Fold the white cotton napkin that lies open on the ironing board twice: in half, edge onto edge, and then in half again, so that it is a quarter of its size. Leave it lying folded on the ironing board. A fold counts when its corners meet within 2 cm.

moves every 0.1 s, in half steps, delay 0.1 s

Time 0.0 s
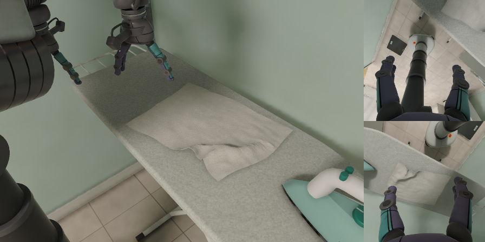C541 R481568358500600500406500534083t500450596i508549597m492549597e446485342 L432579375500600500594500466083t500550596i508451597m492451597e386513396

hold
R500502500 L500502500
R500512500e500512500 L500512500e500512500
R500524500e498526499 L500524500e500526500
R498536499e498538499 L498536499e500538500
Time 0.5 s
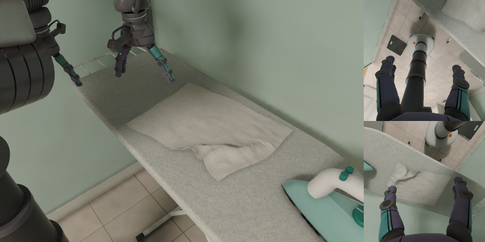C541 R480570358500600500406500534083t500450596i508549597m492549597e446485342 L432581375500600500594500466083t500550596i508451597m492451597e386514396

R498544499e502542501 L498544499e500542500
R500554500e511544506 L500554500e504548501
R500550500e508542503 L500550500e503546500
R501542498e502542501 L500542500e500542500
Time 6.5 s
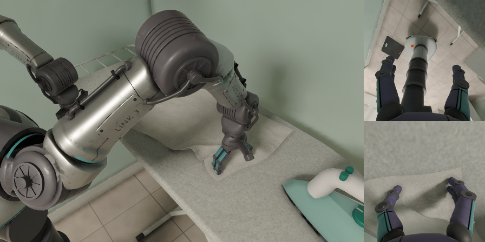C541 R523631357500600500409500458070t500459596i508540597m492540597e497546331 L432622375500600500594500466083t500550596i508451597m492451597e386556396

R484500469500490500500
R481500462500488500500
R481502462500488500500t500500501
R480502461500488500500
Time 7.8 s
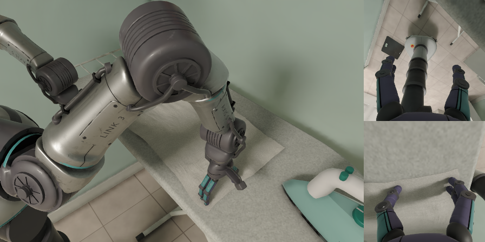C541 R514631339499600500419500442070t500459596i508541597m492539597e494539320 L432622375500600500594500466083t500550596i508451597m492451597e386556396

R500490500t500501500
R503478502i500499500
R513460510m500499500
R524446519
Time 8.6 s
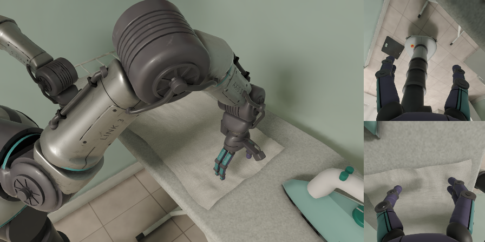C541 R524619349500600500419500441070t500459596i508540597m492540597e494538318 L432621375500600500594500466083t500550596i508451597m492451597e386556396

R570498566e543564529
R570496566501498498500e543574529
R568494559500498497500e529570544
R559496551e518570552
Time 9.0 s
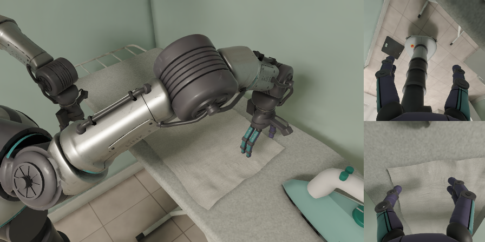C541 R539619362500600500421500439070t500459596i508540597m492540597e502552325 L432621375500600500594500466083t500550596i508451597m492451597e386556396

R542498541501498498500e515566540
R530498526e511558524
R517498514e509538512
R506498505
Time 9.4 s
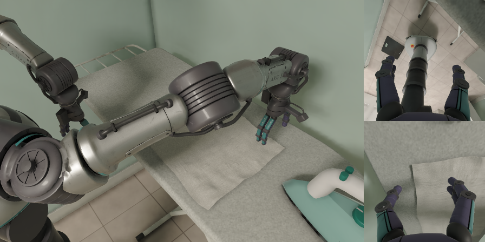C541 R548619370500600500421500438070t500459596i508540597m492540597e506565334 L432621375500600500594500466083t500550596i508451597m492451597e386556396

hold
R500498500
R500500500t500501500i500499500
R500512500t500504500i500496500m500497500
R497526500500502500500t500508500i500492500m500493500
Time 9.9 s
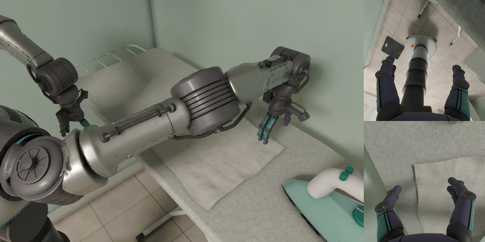C541 R548619370501600500421501438070t500459596i508540597m492540597e506567334 L432622375500600500594500466083t500550596i508451597m492451597e386556396

R497536500t500510500i500490500m500490500
R498540499500502503500t500507500i500499500m500499500
R498540499500502503500t500512500i500490500m500491500
R497534500500502500500t500495500i500498500m500499500
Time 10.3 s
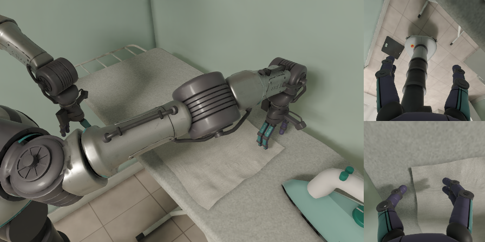C541 R548626370500600500421500439053t500468596i508532597m492533597e507571335 L432622375500600500594500466083t500550596i508451597m492451597e386556396

R497522500t500496500i500496500m500496500
Rt500498500m500498500
Rt500504500
Rt500515499i500489499m500489499
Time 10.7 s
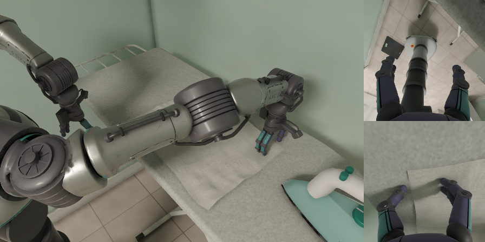C541 R547631370500600500420500440051t500467596i508528597m492530597e507573335 L432621375500600500594500466083t500550596i508451597m492451597e386556396

Rt500500499i500499500m500500499
Rt500499500i500501500m500500499
Rm500503500
R500502500t500499500i500504500
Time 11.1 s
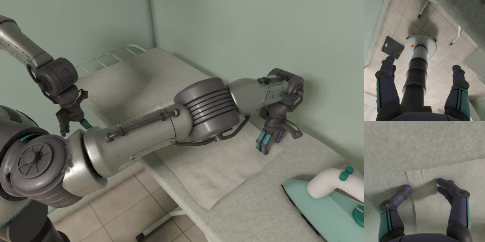C541 R548631370500600500420500440042t500473596i508525597m492527597e507573335 L432622375500600500594500466083t500550596i508451597m492451597e386556396

Ri500504500
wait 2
Rt500503500i500498500m500497500
Rt500505500i500495500m500495500
Rt500505500
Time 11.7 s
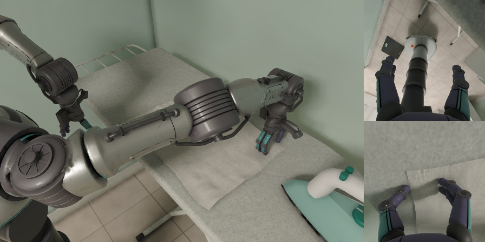C541 R548631370500600500420500440043t500472596i508526596m492527597e507573336 L432622375500600500594500466083t500550596i508451597m492451597e386556396

Rt500505500i500495500m500495500
Rt500505500i500495500m500495500
Rt500505500m500495500
Rt500505500i500495500m500495500
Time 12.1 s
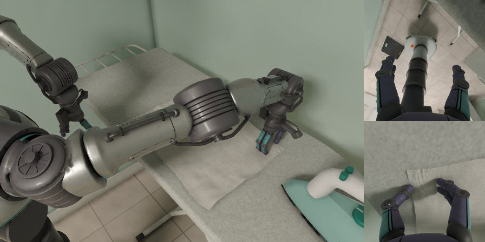C541 R547631370500600500420500440035t500478596i508523596m492525597e507573335 L432621375500600500594500466083t500550596i508451597m492451597e386556396

Rt500505500m500495500
Rt500505500i500495500m500495500
Rt500505500i500495500m500495500
Rt500505500i500495500m500495500
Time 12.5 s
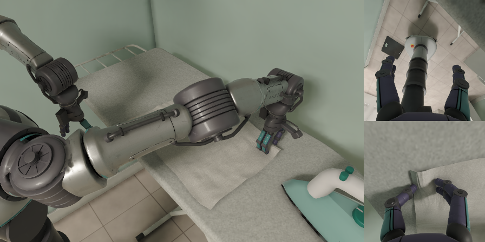C541 R547631370500600500420500440025t500484596i508520597m492522597e507573335 L432621375500600500594500466083t500550596i508451597m492451597e386556396

Rt500505500i500495500m500495500
Rt500505500i500495500m500495500
Rt500505500i500495500m500494500
Rt500505500i500495500m500494500
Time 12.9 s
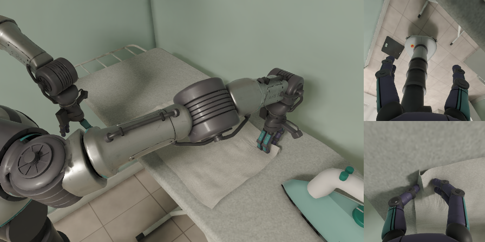C541 R547631370500600500420500440018t500489596i508517597m492519597e507573335 L432621375500600500594500466083t500550596i508451597m492451597e386556396

Rt500506500i500494500m500494500
Rt500506500m500494500
Rt500506499i500493499m500493499
Rt500506499i500493499m500492499
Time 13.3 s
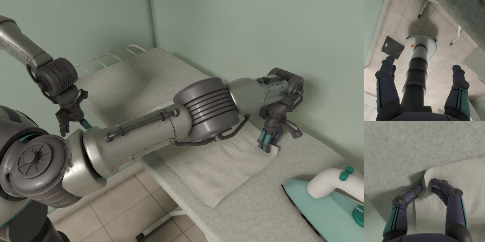C541 R547630370500600500420500440011t500494597i508515598m492515598e507573335 L432621375500600500594500466083t500550596i508451597m492451597e386556396

R501502498t500501499i500494499
Ri500495500m500493499
Ri500495500m500493499
R500502500i500495500
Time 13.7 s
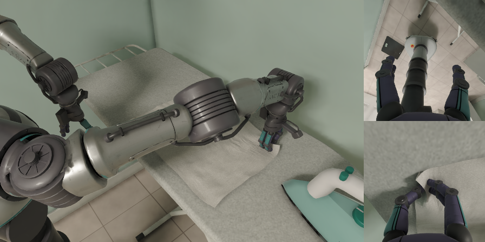C541 R548631370500600500420500440002t500497596i508508597m492510597e507573335 L432622375500600500594500466083t500550596i508451597m492451597e386556396

Ri500494500m500494500
Rm500494500
Ri500498499m500494499
Rt500501500i500499499m500493499
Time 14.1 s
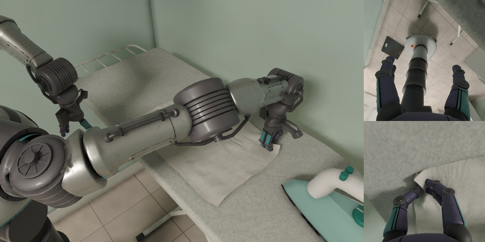C541 R547630370500600500420500440000t500495596i508506598m492506598e507573335 L432621375500600500594500466083t500550596i508451597m492451597e386556396

Rm500493499
Rt500505498i500495498m500495498
Rt500510496i500491497m500492496
Rt500512494i500490496m500490495
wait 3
R497492498
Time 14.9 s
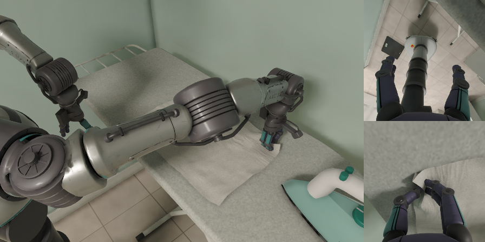C541 R547630370500600500420500440000t500495596i508505597m492504598e507573335 L432621375500600500594500466083t500550596i508451597m492451597e386556396

R494482495
R491472493m500490495
R487466490
R489468491
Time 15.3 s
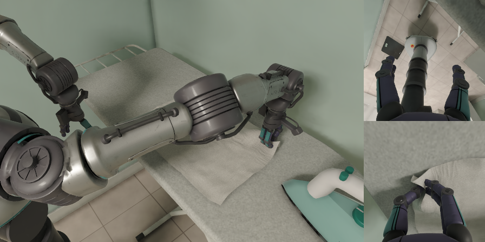C541 R546626369500600500420500440000t500495596i508504597m492504598e507569333 L432622375500600500594500466083t500550596i508451597m492451597e386556396

R492476494
R495488496
hold
hold
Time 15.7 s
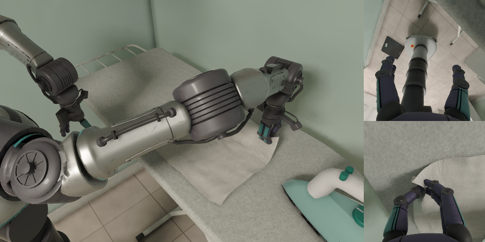C541 R545622368500600500420500440000t500495596i508504597m492504598e507565329 L432622375500600500594500466083t500550596i508451597m492451597e386556396

R499498502
R498498499
R490492490
R476486479
R462482465
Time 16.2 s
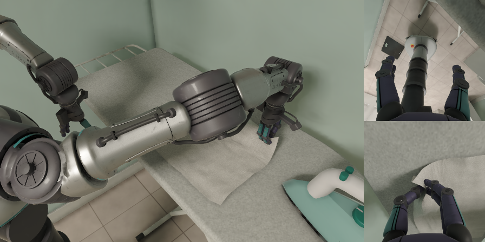C541 R543621366500600500420500440000t500495596i508504597m492504598e507563325 L432622375500600500594500466083t500550596i508451597m492451597e386556396

R450480453
R442486447
R439494452500498500500
R444502458500496500500e471442472
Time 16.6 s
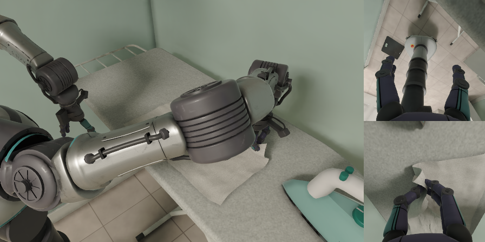C541 R532618357500600500420500440000t500495596i508504597m492504598e507559308 L432622375500600500594500466083t500550596i508451597m492451597e386556396

R454506461e455412508
R461508462e454422520
R460516461e461444517
R458524459e468458518
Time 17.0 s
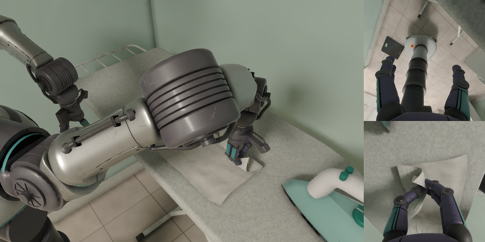C541 R523620350500600500421500439000t500495596i508504597m492504598e500546310 L432622375500600500594500466083t500550596i508451597m492451597e386556396

R459528462e477472513
R465528467e487486507
R471524475
R479518481
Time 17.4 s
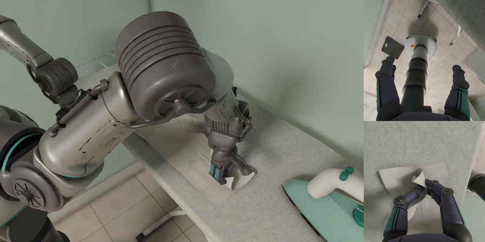C541 R515625342500600500421500439000t500495596i508504597m492504598e495539312 L432622375500600500594500466083t500550596i508451597m492451597e386556396

R487508490
hold
R500500500
hold
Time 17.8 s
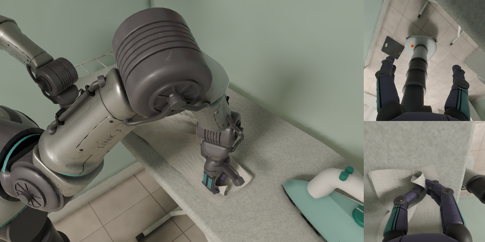C541 R512628339500600500421500439000t500495596i508504597m492504598e494539313 L432621375500600500594500466083t500550596i508451597m492451597e386556396

R503500502
R511500506
R518500509
R520498510
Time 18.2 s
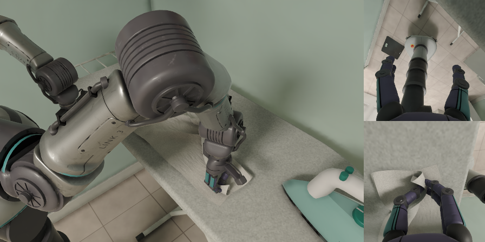C541 R514628340500600500421500439000t500495596i508504597m492504598e495539313 L432622375500600500594500466083t500550596i508451597m492451597e386556396

R517498508
R509500505
R504500501
hold
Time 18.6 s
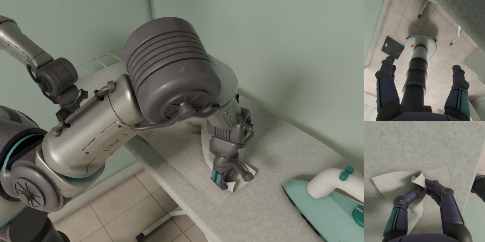C541 R517628341500600500421500439000t500495596i508504597m492504598e496541313 L432622375500600500594500466083t500550596i508451597m492451597e386556396

hold
Rt500510494i500492496m500491495
Rt500502498i500500499m500499498
Rt500490500i500511500m500511499
Rt500483500i500518500m500518500
Rt500483500m500517500
Rt500490500
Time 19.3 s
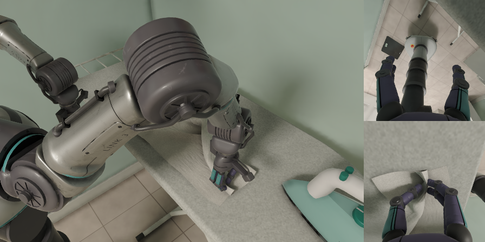C541 R517628341500600500421500439013t500488596i508511597m492511597e496541313 L432622375500600500594500466083t500550596i508451597m492451597e386556396

hold
hold
hold
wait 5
R498498499499498502500
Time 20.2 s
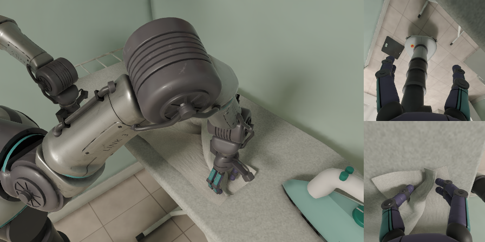C541 R517628341500600500421500439033t500478596i508522597m492522597e496541313 L432622375500600500594500466083t500550596i508451597m492451597e386556396

R494498498491498511500
R489496494486500517500
R483496486486502517500
R476496481489504514500
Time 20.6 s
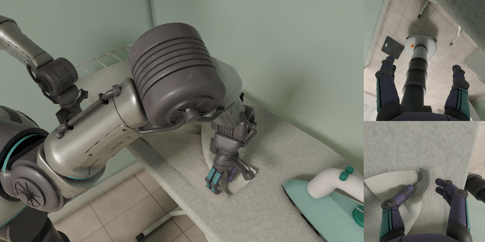C541 R515627340490599492422488439033t500478596i508522597m492522597e498543313 L432622375500600500594500466083t500550596i508451597m492451597e386556396

R469498475494506508500
R465498473498508503500
R464500472499510502500e480476500
R467494474500512500500e473470512
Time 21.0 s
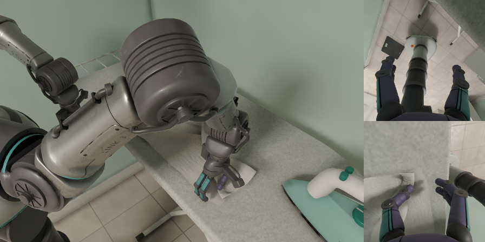C541 R508627335486598490420483443033t500478596i508522597m492522597e496541311 L432621375500600500594500466083t500550596i508451597m492451597e386556396

R473476479500520500500e458460521
R478462485500526500500e449456523
R488460493500526500500e453464521
R495466496500520500500e464476517
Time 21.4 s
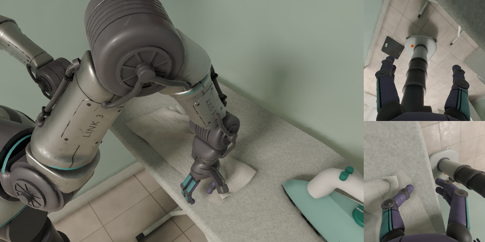C541 R503621331485599492412483456033t500478596i508522597m492522597e488533315 L432622375500600500594500466083t500550596i508451597m492451597e386556396

Re481488508
R500494500
hold
hold
R500500516501502498500t500497500i500503500m500502500
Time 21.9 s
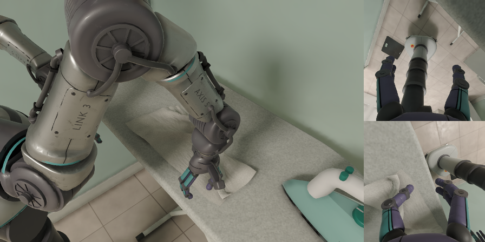C541 R503618331484599493409483462033t500478596i508522597m492522597e483530317 L432622375500600500594500466083t500550596i508451597m492451597e386556396

R503500535t500494500i500506500m500506500
R505498558504504498500
R508498577504506498500t500496500m500504500
R508498593504508495500e503512558
